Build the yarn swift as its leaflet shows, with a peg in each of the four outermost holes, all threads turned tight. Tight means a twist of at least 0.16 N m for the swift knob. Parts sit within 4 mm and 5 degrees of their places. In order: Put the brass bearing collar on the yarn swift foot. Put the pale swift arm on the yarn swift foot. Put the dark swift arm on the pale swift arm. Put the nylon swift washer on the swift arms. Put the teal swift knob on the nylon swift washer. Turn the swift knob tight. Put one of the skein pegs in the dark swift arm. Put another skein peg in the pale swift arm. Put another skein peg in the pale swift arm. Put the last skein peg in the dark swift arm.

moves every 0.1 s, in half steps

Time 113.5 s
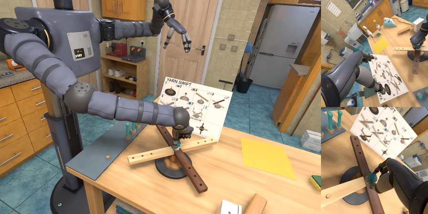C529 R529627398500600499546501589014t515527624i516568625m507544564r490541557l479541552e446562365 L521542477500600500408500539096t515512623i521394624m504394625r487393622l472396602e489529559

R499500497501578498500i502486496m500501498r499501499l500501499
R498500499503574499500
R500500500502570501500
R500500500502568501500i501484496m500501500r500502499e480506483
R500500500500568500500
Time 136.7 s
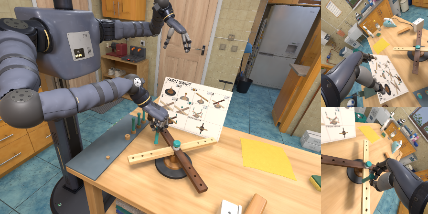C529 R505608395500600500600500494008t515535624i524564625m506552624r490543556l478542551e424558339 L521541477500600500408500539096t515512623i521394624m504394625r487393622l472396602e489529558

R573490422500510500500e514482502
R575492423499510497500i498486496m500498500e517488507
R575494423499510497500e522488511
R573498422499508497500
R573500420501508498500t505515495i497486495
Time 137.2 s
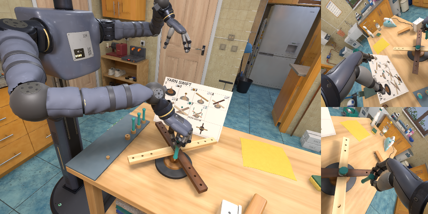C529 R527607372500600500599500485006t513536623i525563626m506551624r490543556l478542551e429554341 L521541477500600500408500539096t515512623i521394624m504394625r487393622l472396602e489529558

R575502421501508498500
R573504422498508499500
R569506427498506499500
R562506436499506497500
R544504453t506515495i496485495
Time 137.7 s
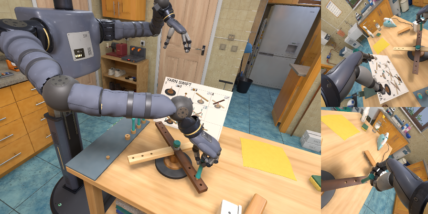C529 R546608353500600501598500479006t513536623i525563626m506551624r490543556l478542551e441553352 L522541477500600500408500539096t515512623i521394624m504394625r487393622l472396602e489529558

R527502473
R512502489
hold
hold
hold
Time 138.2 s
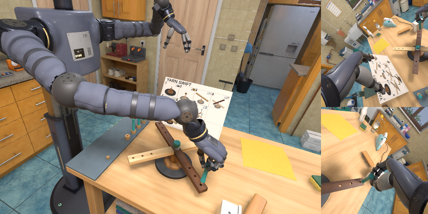C529 R548608350501600500598499479007t515536624i524564626m506550624r490543556l478542551e444552356 L521541477500600500408500539096t515512623i521394624m504394625r487393622l472396602e489529558

R500500500
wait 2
Ri498484494m500501501
hold
R499502504
R500506506t504510497i497487496m500503501
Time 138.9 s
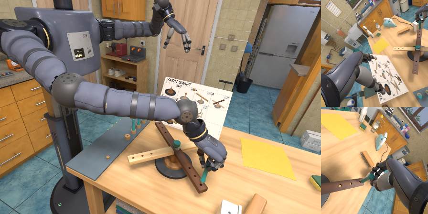C529 R548608350501600500598499479007t515536624i525563626m506551625r490543556l478542551e444552356 L521541477500600500408500539096t515512623i521394624m504394625r487393622l472396602e489529558

R500510506m500502501
R499512504
R499514502
R500516500
R500516500
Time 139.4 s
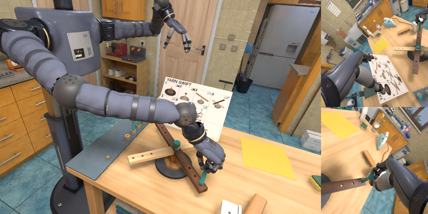C529 R548612351500600500598500479009t515535624i523564626m506553625r490543556l478542551e445554357 L521541477500600500408500539096t515512623i521394624m504394625r487393622l472396602e489529558

R500516500
R500514500
R500514500
hold
hold
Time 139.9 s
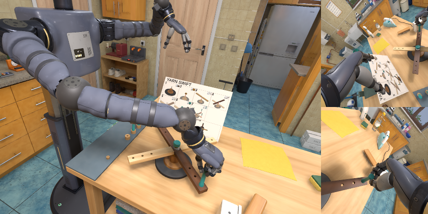C529 R548616351500600500598500479009t516535624i523563626m506553625r490543556l478542551e445556358 L521541477500600500408500539096t515512623i521394624m504394625r487393622l472396602e489529558

hold
hold
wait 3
Rt502505499i499494499
Rt500499500i500499500
Rt500499500i500501500m500502500
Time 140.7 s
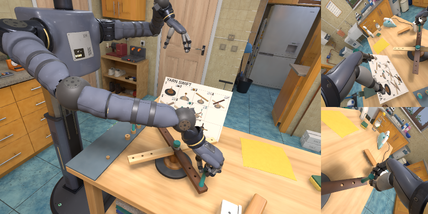C529 R548616351501600500598499479011t515533624i523564626m506553626r490543556l478542551e445556358 L521541477500600500408500539096t515512623i521394624m504394625r487393622l472396602e489529558

Rt500498500i500503500m500503500
Rt500497500i500504500m500505500
Rt500492500i500508499m500512500r500499502l500499501
Rt500493500i500505499m500513500r500496503l501498505
Ri500501500r500499505l500499504
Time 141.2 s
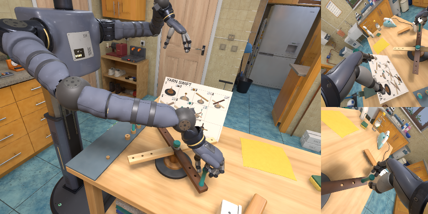C529 R548616351501600500598499479028t515526624i523572625m506566625r490541558l478540553e445556358 L521541477500600500408500539096t515512623i521394624m504394625r487393622l472396602e489529558

Ri500498500r500499504l501498504
Rr500501505l500499504
Rr500499505l501499504
hold
Rr500500502
Rr500500501l500500501
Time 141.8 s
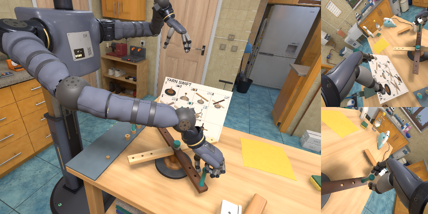C529 R548616351501600500598499479029t515525624i523569625m506569625r490540565l479539559e445556358 L521541477500600500408500539096t515512623i521394624m504394625r487393622l472396602e489529558

Rr500500501
R500494500
R500482500
R497474503t500499500m500501500e494484486
R490474512500498500500e486484477
R476478528501494498500
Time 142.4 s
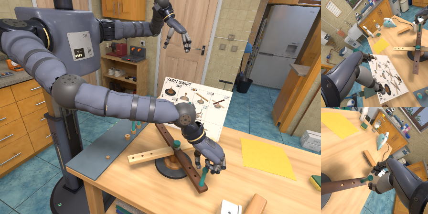C529 R548611352501600500598499479030t515524624i523569625m506570626r490540566l479539560e444553355 L522541477500600500408500539096t515512623i521394624m504394625r487393622l472396602e489529558

R460486548499492497500
R446494567500492500500
R440500578500492500500
R437506581500492500500
R436512583501490503500e471510478
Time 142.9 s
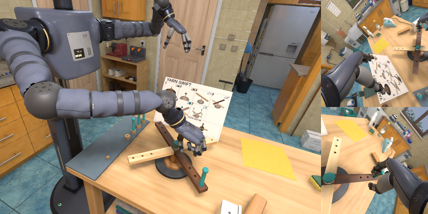C529 R533610370503600499599497486031t515524624i523569625m506570626r490540566l479539560e433556345 L521541477500600500408500539096t515512623i521394624m504394625r487393622l472396602e489529558

R439514581501490503500e478508485
R439516581501490503500
R437518581501492503500
R437518581501492503500
R437518581500490500500
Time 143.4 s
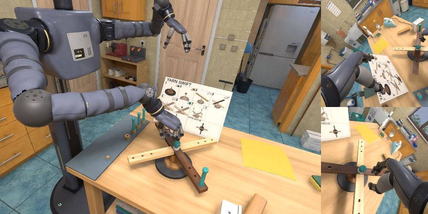C529 R516614392501600500600499495031t515524624i523569625m506570626r490540566l479539560e428560343 L521541477500600500408500539096t515512623i521394624m504394625r487393622l472396602e489529558

R437518581500490500500e496518507
R439518579501492503500e501518511
R439518579501492503500e505524516
R437520581499492502500e506528521
R437518581499492502500e509530526
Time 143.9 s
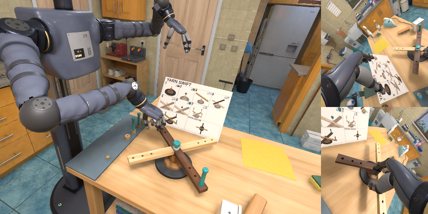C529 R499619414501600500600499503031t515524624i523569625m506570626r490540566l479539560e428567346 L521541477500600500408500539096t515512623i521394624m504394625r487393622l472396602e489529558

R439518581500492500500e510530528
R437520581500492500500e513532533
R437518581501492503500
R439518579501494503500
R441518576500494500500
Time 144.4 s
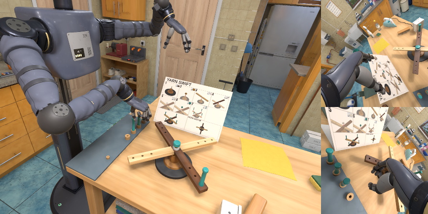C529 R482624436500600500600500510031t515524624i523569625m506570626r490540566l479539560e431576356 L521541477500600500408500539096t515512623i521394624m504394625r487393622l472396602e489529559

R444516571500494500500e514532548
R457512558
R472508537500498500500
R483506520
hold
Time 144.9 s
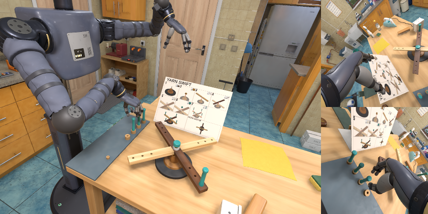C529 R472627449501600500599499513031t515524624i523569625m506570626r490540566l479539560e433583365 L521541477500600500408500539096t515512623i521394624m504394625r487393622l472396602e489529558

hold
hold
hold
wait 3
R503506499
R503514497
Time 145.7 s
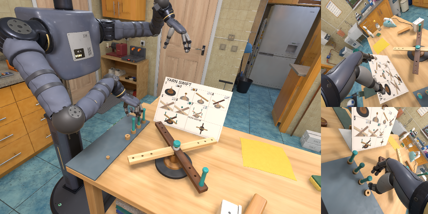C529 R472628449501600500599499513031t515524624i523569625m506570626r490540566l479539560e432583365 L521541477500600500408500539096t515512623i521394624m504394625r487393622l472396602e489529558

R503522499
R500524500
R500520500
R500516500t500504500i500496500m500495500
Rt500505500i500495500
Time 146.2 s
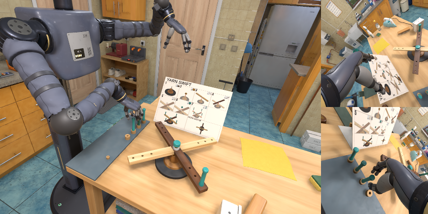C529 R472633449500600500599500513030t515524624i523569625m506569626r490540566l479539560e431585365 L521541477500600500408500539096t515512623i521394624m504394625r487393622l472396602e489529558

R500504500i500495500m500494500
Rt500504500i500495500m500494500
Rt500504500i500495500m500494500
Rt500504500i500495500m500494500
Rt500499500i500499500m500494500
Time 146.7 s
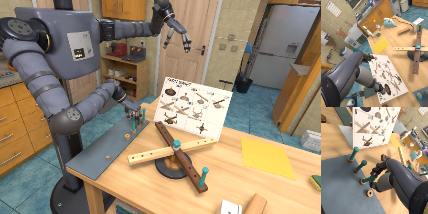C529 R472633449501600500599499513016t515530625i524562626m506560626r490540566l479539560e431585366 L521541477500600500408500539096t515512623i521394624m504394625r487393622l472396602e489529558

Rt500504499i500498499m500498499
Rt501511497i499495498m500496497r500500498l500501498
Rt501515496i499494498r500500497l501500497
Rm500495497l501501497
Ri499493498r500500497l501501497
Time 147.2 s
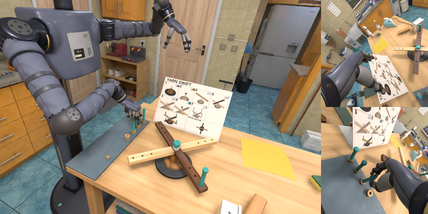C529 R472634449500600500599500513014t515531624i524561625m506559625r490540563l479539557e431585366 L521541477500600500408500539096t515512623i521394624m504394625r487393622l472396602e489529558

Rm500494498r500500497
R498498499t501513496l500500498
R498488499t501514496r500500497l500500498
R501478498i499492498l500500498e511486497
R501468496m499493497r500501497l500501498
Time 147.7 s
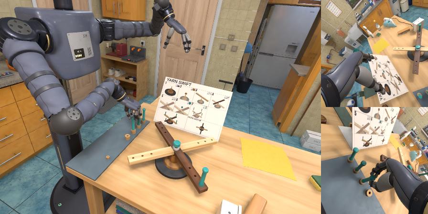C529 R472631448501600500599499513013t515531624i524561625m507559625r490540559l479540554e431584365 L521541477500600500408500539096t515512623i521394624m504394625r487393622l472396602e489529558

R501464490t501514496l500501498
R504464466t502515495i498492497r500501498
R508464440
R511466419t502516495r499501499l500501499
R512466407i498491497e463450423
